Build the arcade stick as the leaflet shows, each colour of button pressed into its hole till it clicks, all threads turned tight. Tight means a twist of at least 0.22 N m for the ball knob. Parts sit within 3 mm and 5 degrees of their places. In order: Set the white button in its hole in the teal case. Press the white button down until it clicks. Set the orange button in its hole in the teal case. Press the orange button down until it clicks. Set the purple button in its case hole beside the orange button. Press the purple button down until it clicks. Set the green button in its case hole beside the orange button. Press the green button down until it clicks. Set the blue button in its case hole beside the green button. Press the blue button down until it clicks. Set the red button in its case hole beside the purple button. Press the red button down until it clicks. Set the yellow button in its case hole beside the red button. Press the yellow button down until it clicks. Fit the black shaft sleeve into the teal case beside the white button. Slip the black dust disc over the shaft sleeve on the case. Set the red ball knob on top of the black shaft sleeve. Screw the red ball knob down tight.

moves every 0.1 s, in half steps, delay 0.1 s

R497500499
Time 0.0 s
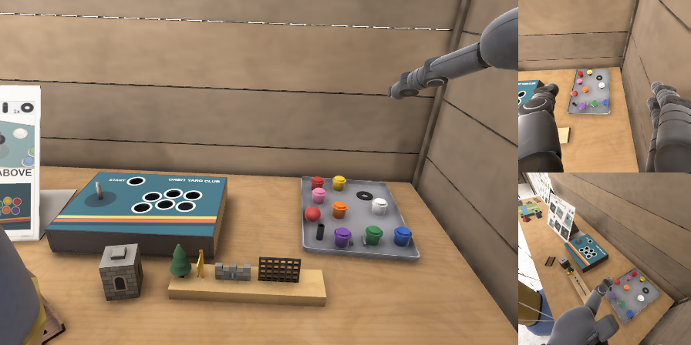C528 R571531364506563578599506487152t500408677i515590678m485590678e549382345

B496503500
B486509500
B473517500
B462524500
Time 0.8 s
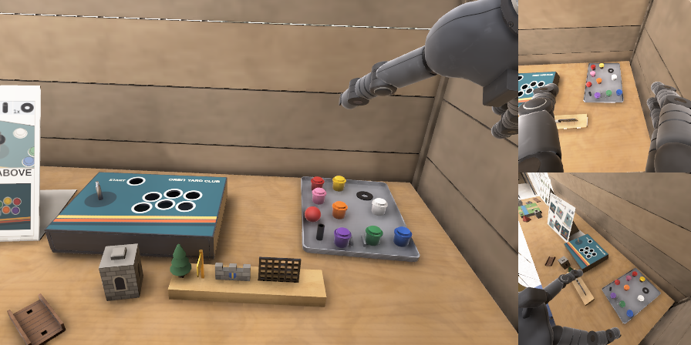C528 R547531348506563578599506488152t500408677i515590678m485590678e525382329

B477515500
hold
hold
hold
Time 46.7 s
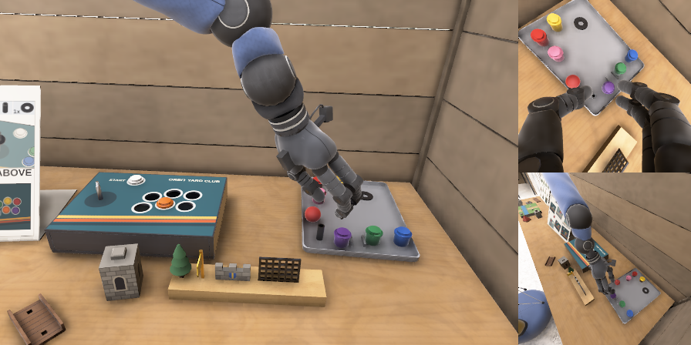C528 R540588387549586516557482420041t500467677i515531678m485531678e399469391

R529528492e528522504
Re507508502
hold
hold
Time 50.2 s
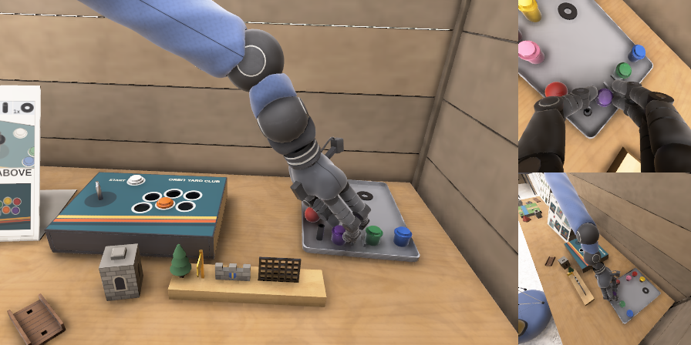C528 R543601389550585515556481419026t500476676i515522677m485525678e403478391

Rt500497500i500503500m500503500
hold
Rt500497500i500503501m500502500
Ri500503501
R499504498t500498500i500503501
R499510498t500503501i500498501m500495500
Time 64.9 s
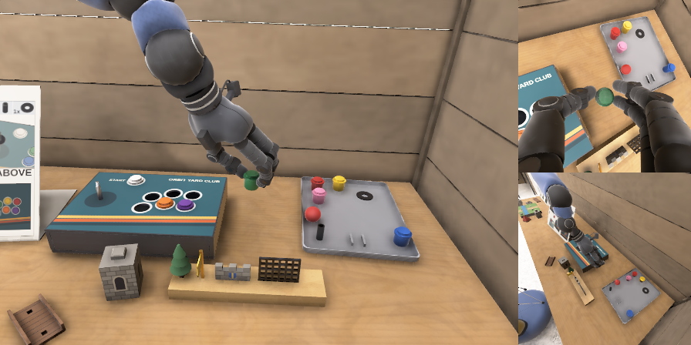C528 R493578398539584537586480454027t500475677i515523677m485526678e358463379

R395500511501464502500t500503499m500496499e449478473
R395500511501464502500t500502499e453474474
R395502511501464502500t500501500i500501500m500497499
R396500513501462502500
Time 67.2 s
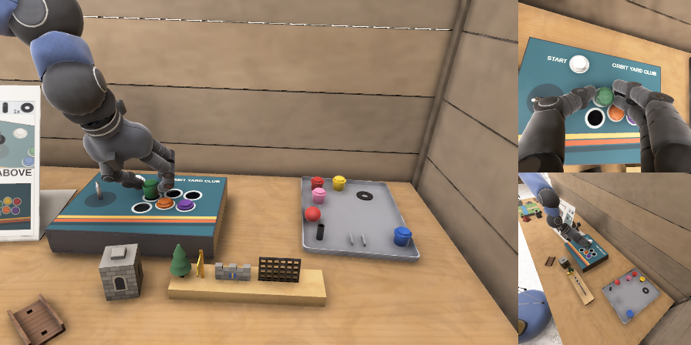C528 R447590404514584552598481504027t500474677i515523677m485525678e334465365

R499512498e501508502
hold
hold
R499500496
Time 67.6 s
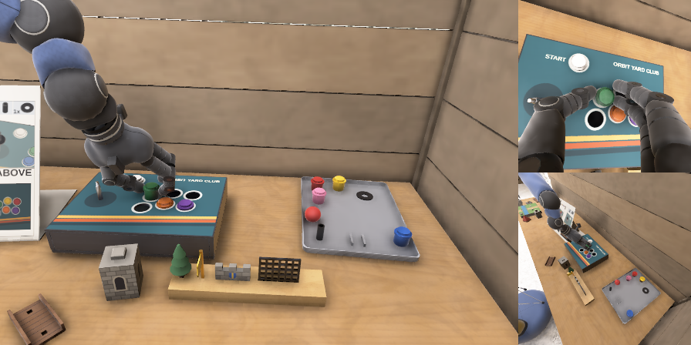C528 R447591404514584552598481504027t500475677i515523677m485526678e335466365

hold
Rm500499500
hold
Rt500499500i500501500m500501500
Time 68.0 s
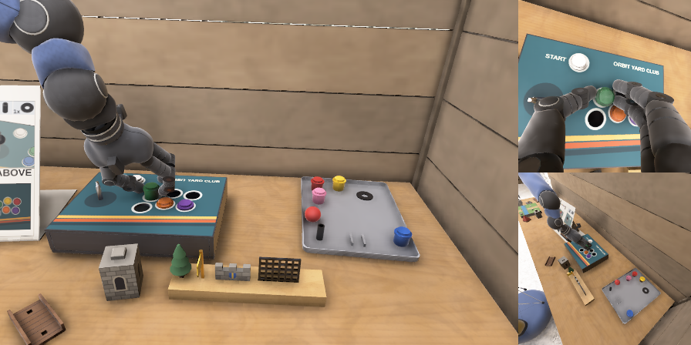C528 R447591404514584552598481504027t500475677i515523677m485526678e335466365

Rt500497500i500503500m500502500
Rt500496500i500504500m500503500
Rt500495500i500505500m500504500
Rt500495500i500504501
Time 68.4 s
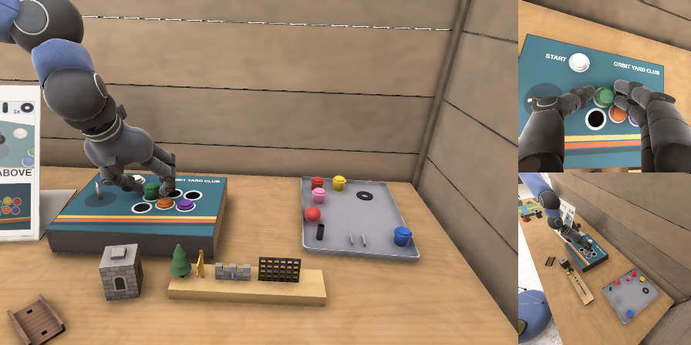C528 R447591404514584552598481504034t500471677i515527677m485529679e335466365

Rt500497500i500503501m500501500
hold
Ri500502500
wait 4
R499496498
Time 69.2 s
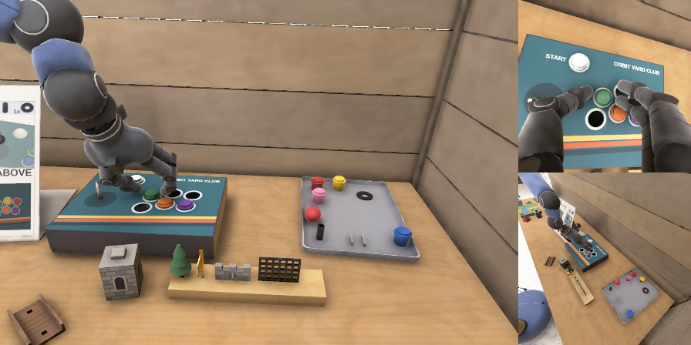C528 R447591404514584552598481504040t500468677i515531678m485531679e335466365

R498476499501502502500
R492456500502508506500
R482462503504516513500
R476482505504522520500
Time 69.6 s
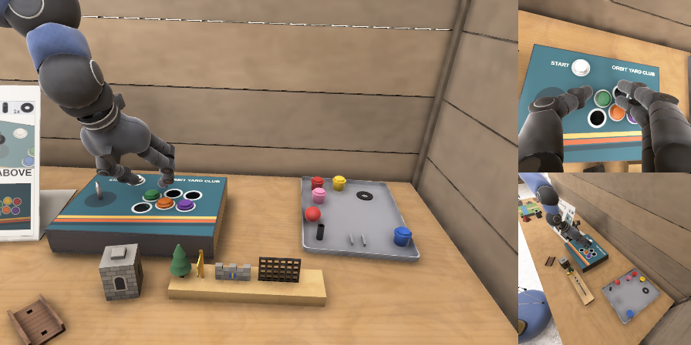C528 R445585405513584552599486497040t500468677i515531678m485530679e334459365

R476496505504522520500
R480500504505520517500e504480501
R484508502503514512500e502492501
R490516501502508508500e500508500
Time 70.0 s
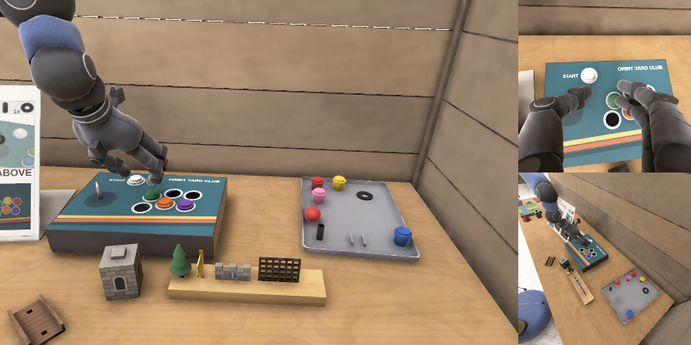C528 R440585406510585552599498483040t500468677i515531678m485530679e335454365

R496526499501504504500e498524501
R499528498e501526504
R501518498
hold
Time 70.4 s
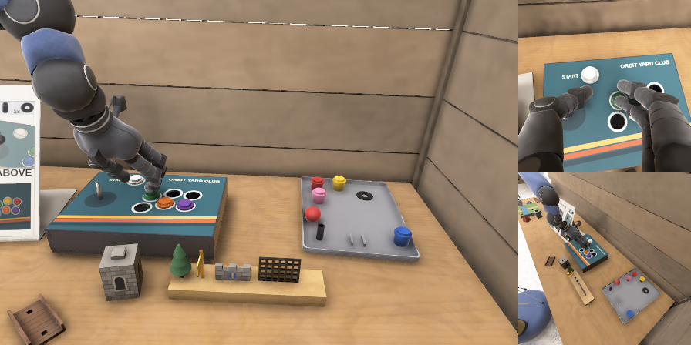C528 R440588406510584553598499481039t500468677i515531678m485529677e335458365

R497512497m500502501
Rm500503501
R501508496t500496500i500504500m500507502
R515490494501506502500m500508502
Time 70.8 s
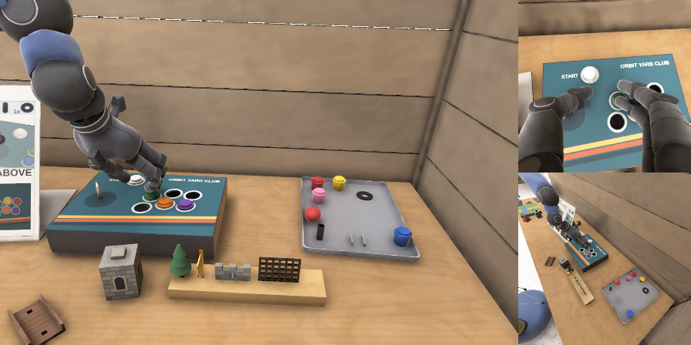C528 R440589406511584552598499482041t500467677i515532678m485529677e334458364

R537472492499512502500m500509502
R569472487498518501500m500504501
R593486484498524499500m500499500e549498532
R603498483497528497500e552512535
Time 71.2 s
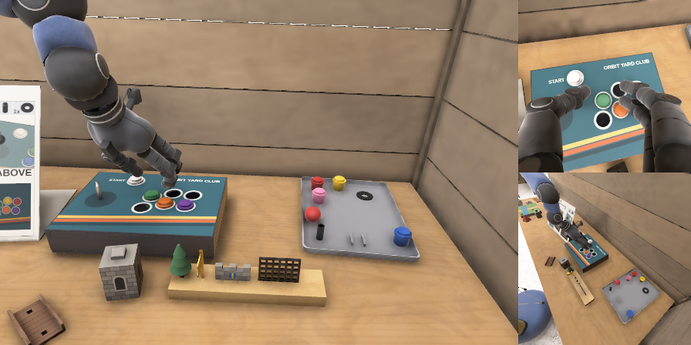C528 R453585404517585549595498469049t500464677i515535678m485537679e341456369

R606498485497530497500m500498499e551516533
R605500483495530497500e553520533
R605500483495528497500e554524530
R606500485496528495500e552526529
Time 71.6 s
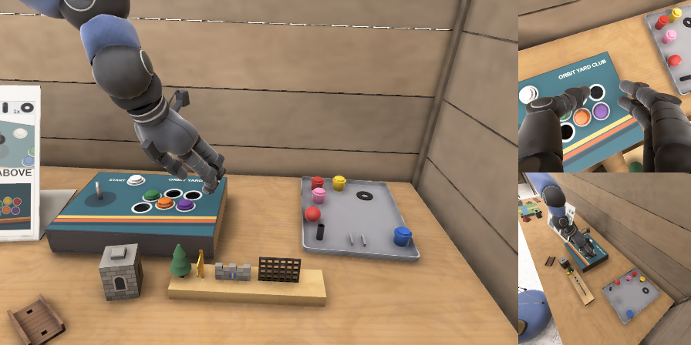C528 R476585401528586542587496450048t500464677i515535678m485535678e354459377

R606498485496528495500e556522530
R605498483496530495500e558518529
R605500483495530497500e562524528
R603500483495530497500e564524528
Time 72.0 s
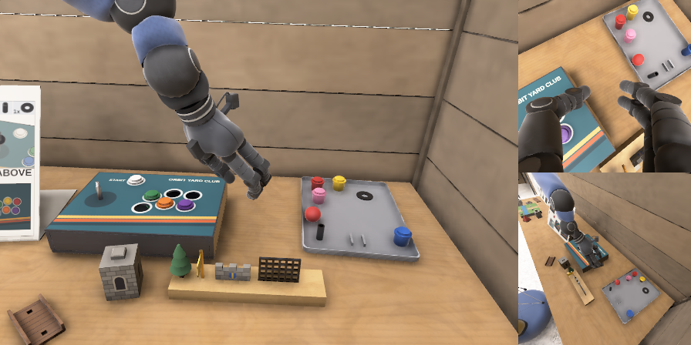C528 R499585398538587532574492433048t500464677i515535678m485535678e367463383

R606500485496528495500e568518527
R606498485496528495500e569518524
R604496485497528497500e571520523
R605500483495530497500e576522520
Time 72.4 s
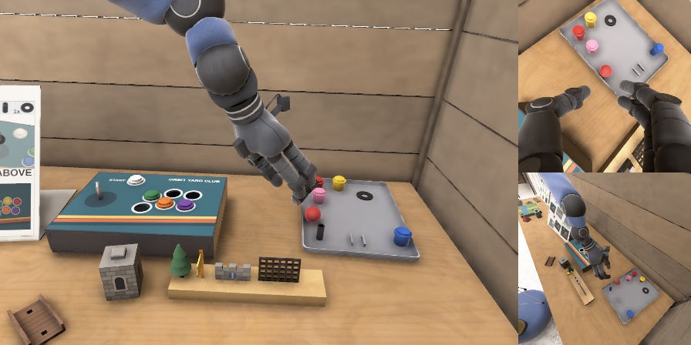C528 R522584395545587521558489420048t500464677i515535678m485535678e383466388

R605500483495530495500e576518518
R606500485496528495500e580514517
R606500485496528495500
R608498484497528497500
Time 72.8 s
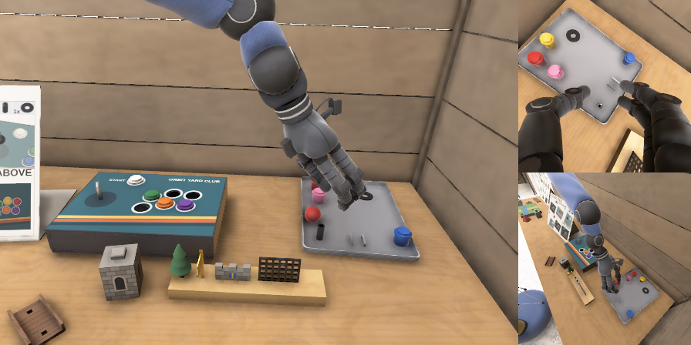C528 R545585392551586507539485409048t500464677i515535678m485535678e400469392

R606500485497528497500
R604508485497526497500
R598518485497524497500
R578532488497518497500
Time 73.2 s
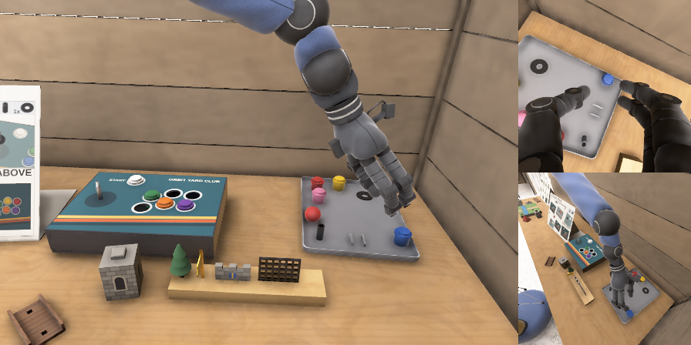C528 R567587389552585495521482404048t500464677i515535678m485535678e420473393

R554540491499512498500
R524528495
hold
hold
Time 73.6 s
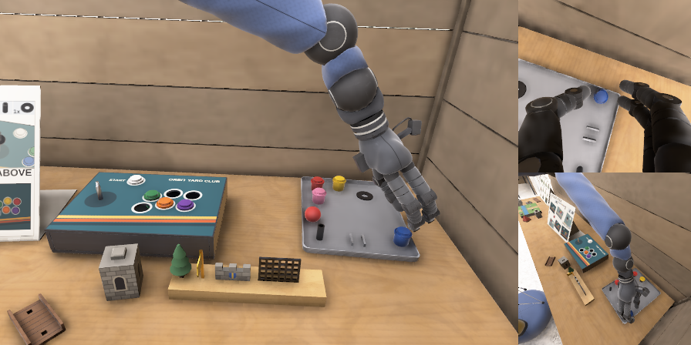C528 R574592389553585492515481403048t500464677i515535678m485535678e428476392

R499498496
hold
hold
hold
hold
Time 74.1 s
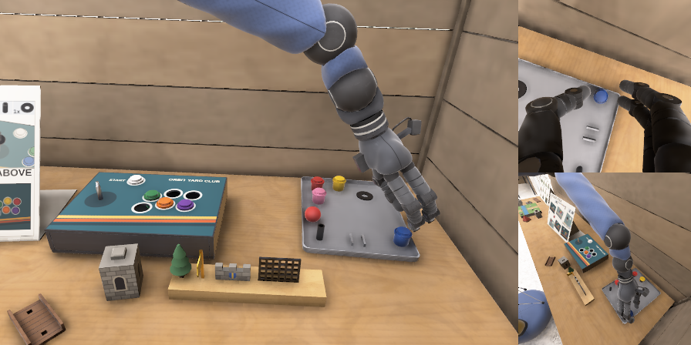C528 R574592388553585492515481403048t500464677i515535678m485535678e428476392

hold
R503524497
R505548496t500505500i500495500m500496500e520524496
R505556496t500506500i500489500m500489500
R501546498500500500500t500506500i500495500m500490500
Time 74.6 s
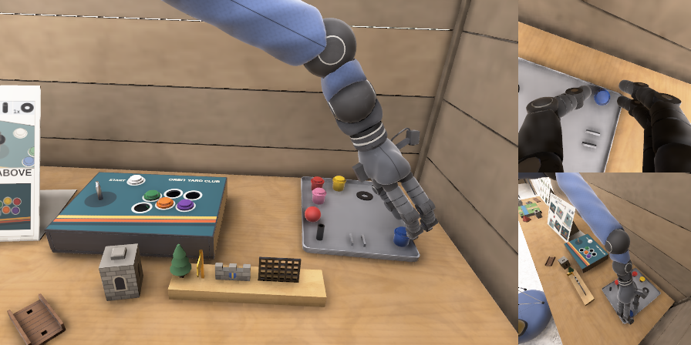C528 R575600388553585492515481403040t500468677i515530678m485531678e430480392

R499526498t500506500i500494500m500495500
Rt500503499i500497499
Rt500509497i500492498m500495498
Rt500502500i500498500m500499500
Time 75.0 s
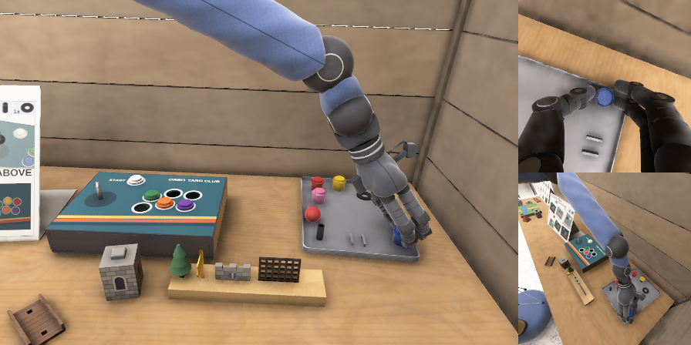C528 R575603388553584492515481403028t500474676i515524677m485525678e431482391

Rt500505499i500497499m500496499
Rt500507498i500496499m500493498
R499494496t500507498i500496499m500493498
R495466497500498500500t500504499i500498500
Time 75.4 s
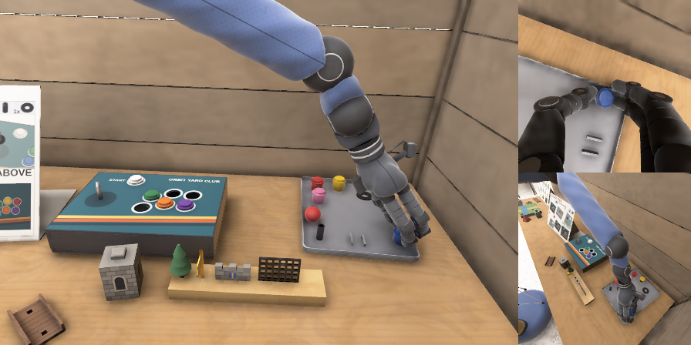C528 R575603388553584492515481403022t500477675i515519677m485525678e431482391

R485436498500496500500t500502500m500494499
R458420499500490500500t500501500i500502500m500496499
R435422498500484500500t500501500i500503501e423454505
R415430501500478500500t500499500m500497500
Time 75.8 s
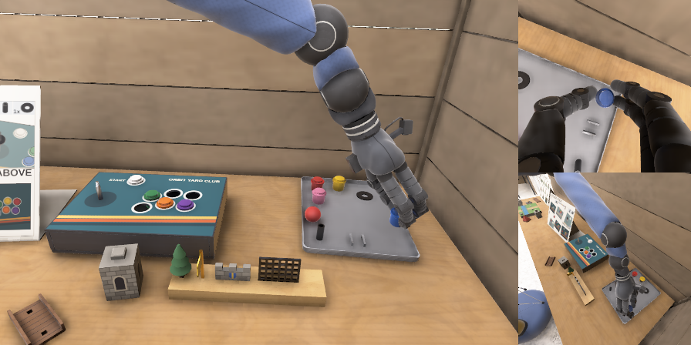C528 R567588389554584496522481404024t500476676i515520677m485525678e419474393

R407442501500476500500i500502501m500498500
R401462501500474500500i500502500
R394478501500472500500i500502500
R390492502500472500500
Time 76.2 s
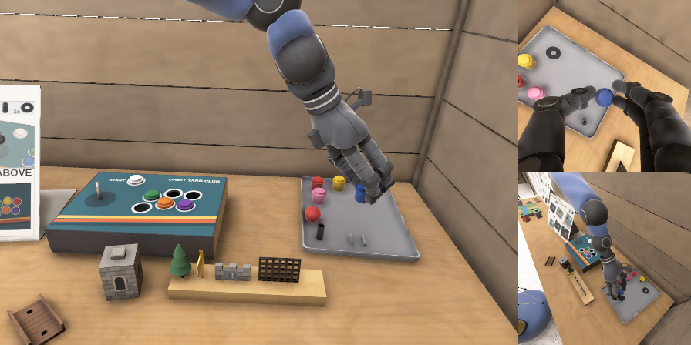C528 R546579390554584506540481411027t500474676i515523678m485525678e397469391

R388498501500472500500e401490482
R390500500500470500500t500502500i500499500m500497499e407490479
R390500502500470500500t500503500
R390500502499470502500
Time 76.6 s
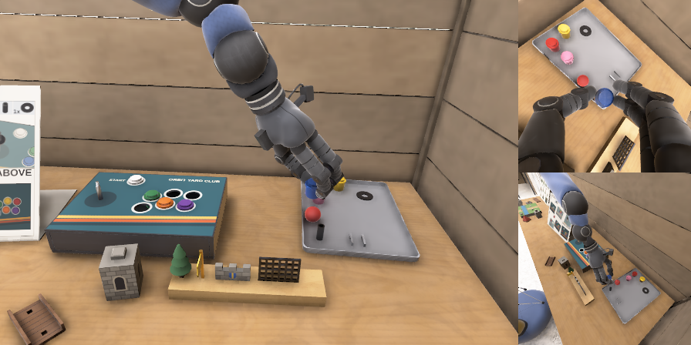C528 R522578391551584518559481422026t500475677i515523678m485525678e376467386

R390502500499472502500i500499500
R392500501500472500500t500501499
R390500502500470500500e417486463
R390500502501470502500i500501500m500498499
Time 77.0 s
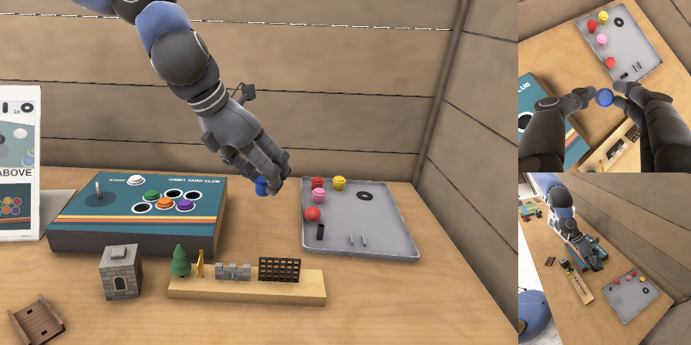C528 R499578392546584528574480436026t500475676i515522677m485525678e356466378

R392500501501470502500
R392500501500470500500t500501500
R390500502500470500500t500502500m500497500e425484455
R390500502501470502500t500503500i500499500m500496500
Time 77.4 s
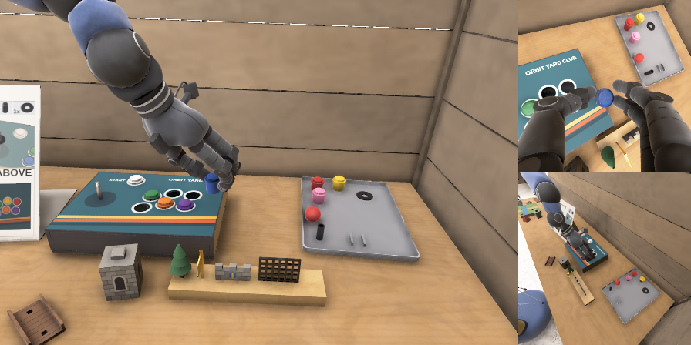C528 R475578393539584537587480454026t500475676i515523678m485525678e339463368

R390500502501470502500i500498500m500496499
R392506501501472502500i500499500m500497499
R397510502500474500500t500501499
R417524501500480500500i500501500e446510455
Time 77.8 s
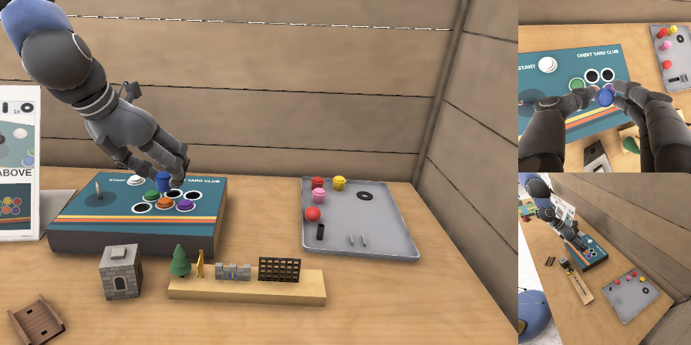C528 R452579394530584544594480473025t500475677i515522678m485525678e323462356

R442536500501486502500m500498499e466526468
R473528499e485524485
R491510498t500501500e497506497
hold
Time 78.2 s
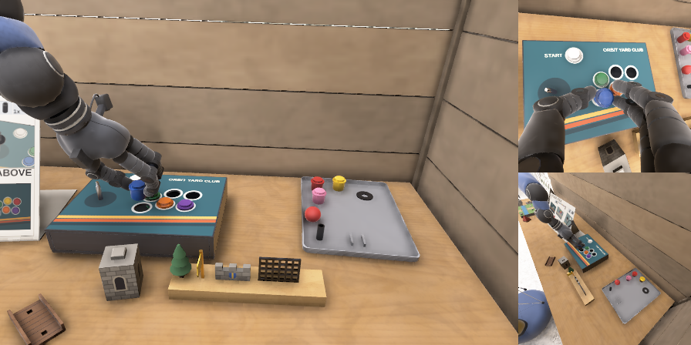C528 R444585394527584546596481479026t500475676i515522678m485525678e319465351

Rm500497499
hold
hold
Rm500498500
hold
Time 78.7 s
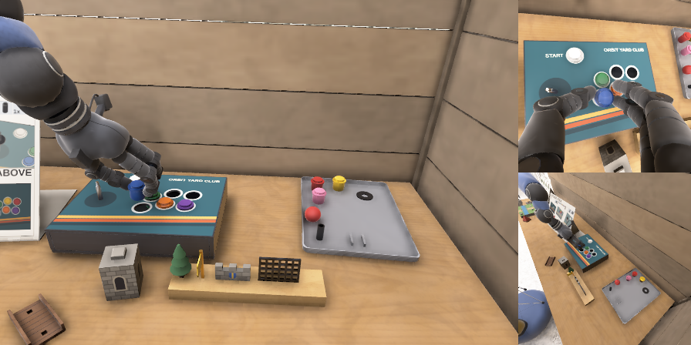C528 R444584394527584546596481479026t500475676i515522678m485524678e319465351

hold
R501510498
R504520499
R504522499t500501500
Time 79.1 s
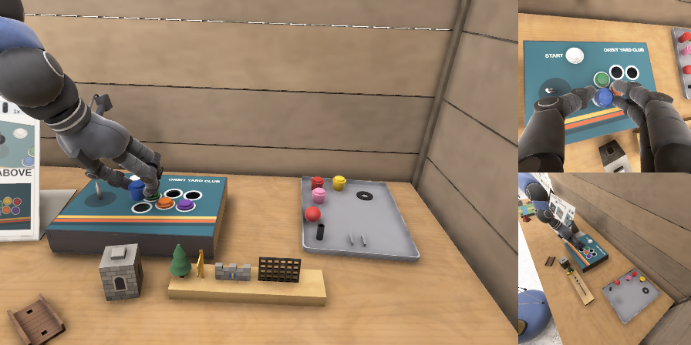C528 R444586394527585546596481479026t500475676i515522678m485525678e319467352

R503516497
R501512498
R499512498
R499514498t500501500
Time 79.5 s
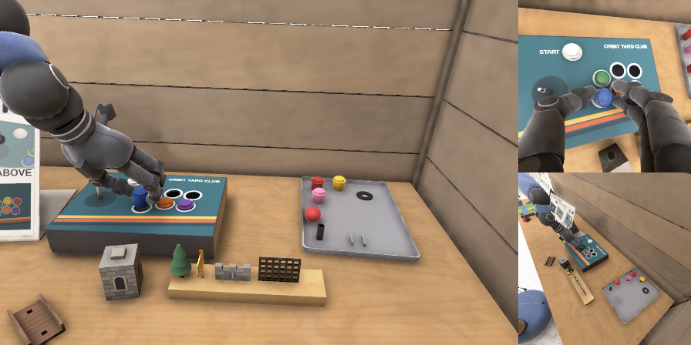C528 R445589394527584546596481479026t500474677i515522678m485524678e319471352

R499512496m500499500
R499506496
R499502498
hold
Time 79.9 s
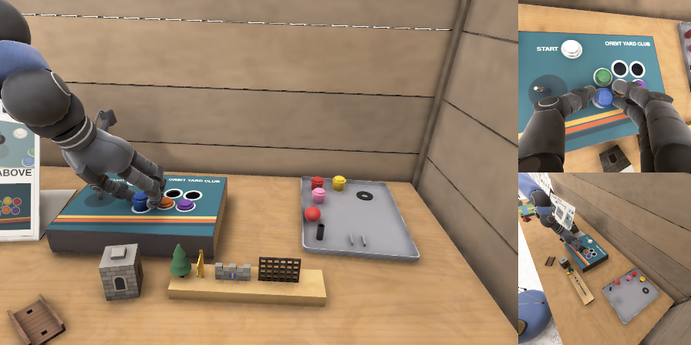C528 R445591394527585546596481479026t500475677i515522678m485525678e319473351

hold
hold
Rm500499500
Rt500499500i500501500m500501500
Rt500497500i500503500m500502500
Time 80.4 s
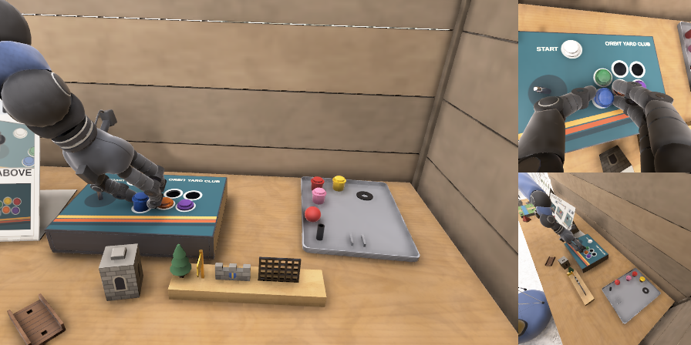C528 R445591394527584546596481479027t500475677i515523678m485525679e319473351

Rt500496500i500504500m500504500
Rt500495500i500505500m500505500
Rt500495500i500505500
hold
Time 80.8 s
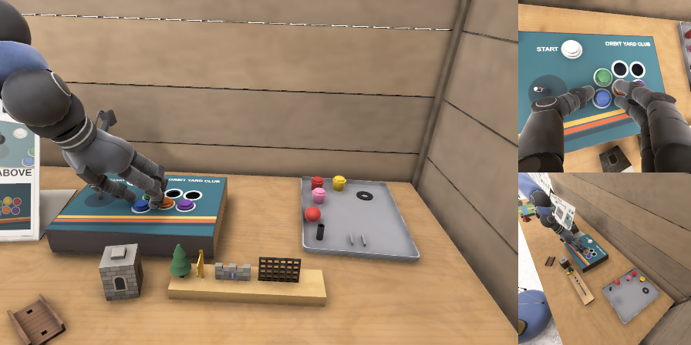C528 R445591394527584546596481479037t500470677i515528678m485530679e319473351

Rt500497500i500503500
Rt500497500m500500499
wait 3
Rt500499500
R499496496
R498478499500502500500
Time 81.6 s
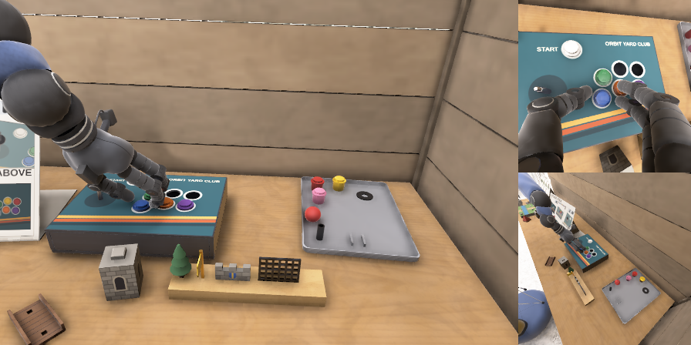C528 R445591394527585546596481479041t500467676i515531678m485530678e319472351

R496458501503506503500t500501500e501454504
R491464505505516509500e502450501
R486480508508524512500e492468494
R480494510508528514500e488480487
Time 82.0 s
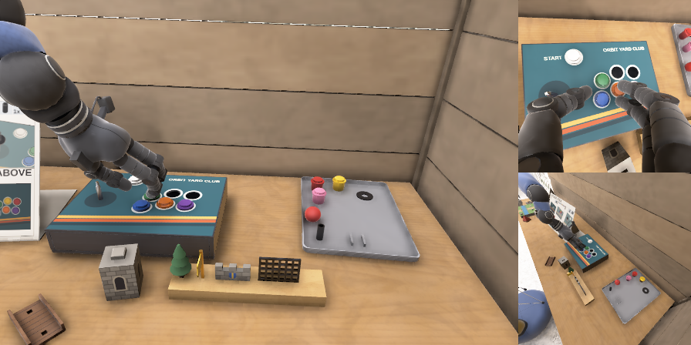C528 R443585395527585546595486471040t500467676i515531678m485530678e318464351

R480496510508528514500
R484498509508524512500
R489504505507518509500
R492512502504512507500
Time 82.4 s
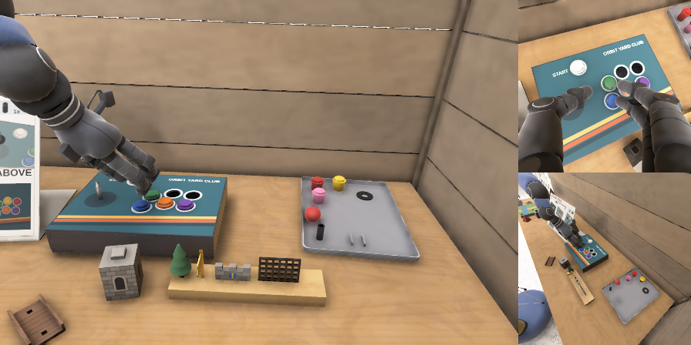C528 R440584398527585546588497453040t500468676i515531678m485530678e316462348

R496518499
R499524498501502502500
R499526498
R499516498
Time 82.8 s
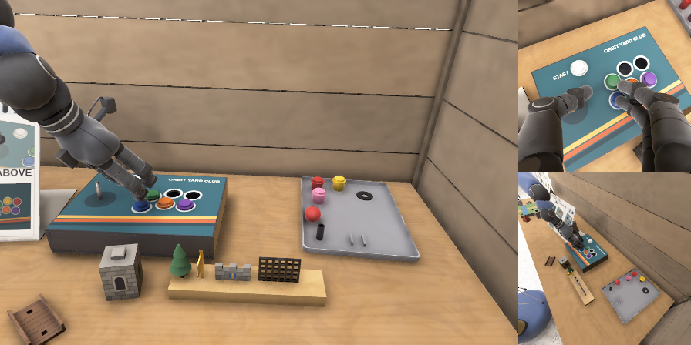C528 R439588398527585546586500449040t500468676i515531678m485530677e316465348

hold
Rm500501502
hold
R499506498
R514490504501502502500m500502502e518484520
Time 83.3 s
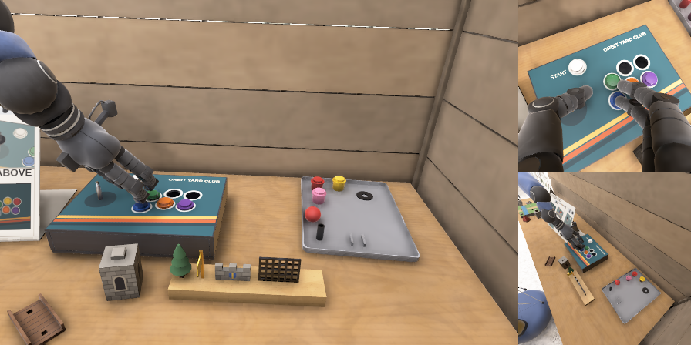C528 R439589398528585545586499449040t500468676i515531678m485530677e316466348

R532472512501506502500m500502502e536464538
R563472524499510502500
R583484530494512502500
R596494537492512502500m500499499
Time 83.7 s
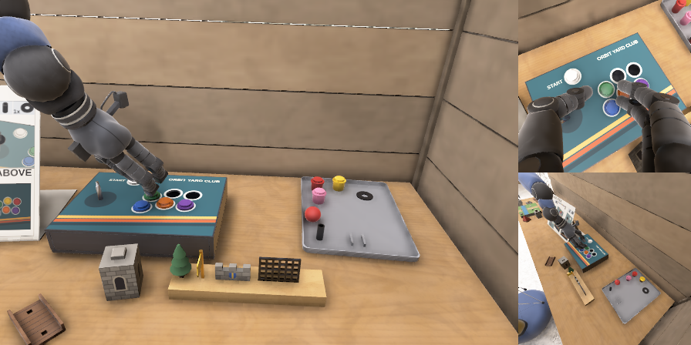C528 R449585402530586543583499445041t500468676i515531678m485532679e326460358

R598496539492512502500e593492571
R598496537494512502500e594496567
R596498537494512502500e592498559
R598498537494512500500e590504554
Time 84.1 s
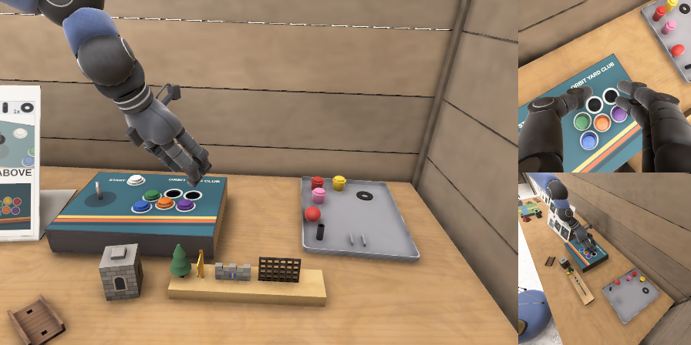C528 R469584411532588535578496438040t500468676i515531678m485531678e346459372

R598496537494512500500e591502549
R595496535494512502500
R596496537494514502500
R598498537492512500500
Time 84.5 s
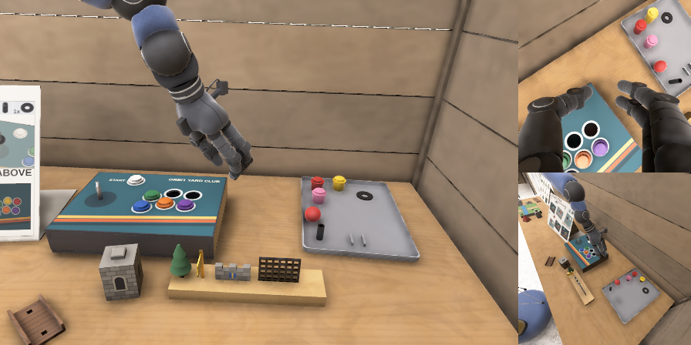C528 R490584419534590527572494431040t500468676i515531678m485531678e365460382

R598496537494512500500
R598496537494512500500e600506532
R598498537494512500500
R598498537494512502500
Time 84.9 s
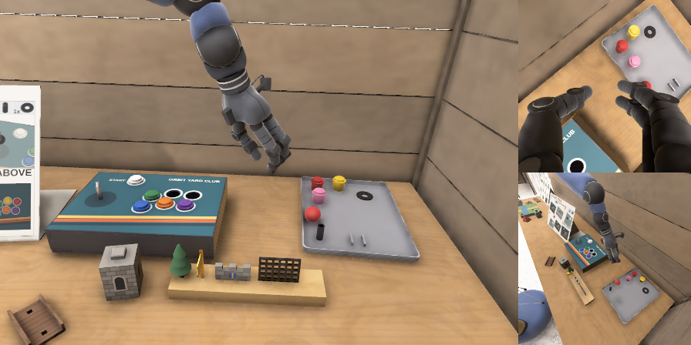C528 R511583427536592518565490425040t500468676i515531678m485531678e386461389

R597500535494512502500
R595512533494512500500
R588526531496510499500e601524513
R568538527498506501500
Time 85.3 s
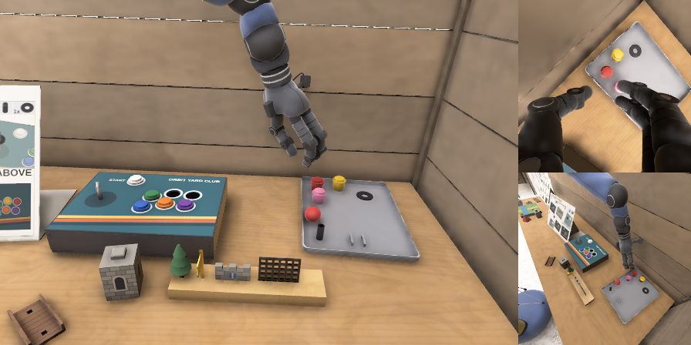C528 R532585435536593510558486420040t500468676i515531678m485531678e407465392

R546540516500504500500
R521528507
hold
hold
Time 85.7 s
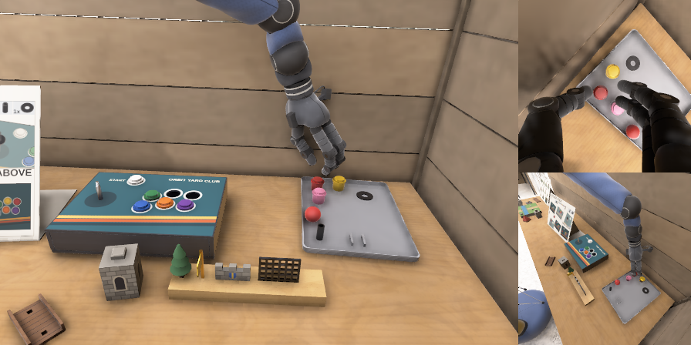C528 R540592439536593508556485419040t500468676i515531678m485531678e415469393

R499500496
hold
hold
hold
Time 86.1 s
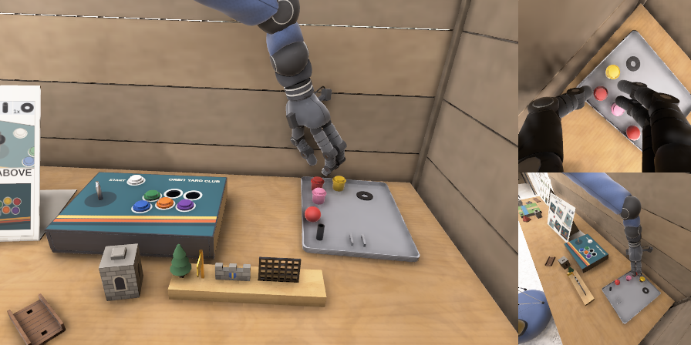C528 R540592439537593508556485419040t500468676i515531678m485531678e415469393

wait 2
R499508498500494500500
R500518500500488500500
R500528500500486500500
R500530500500486500500
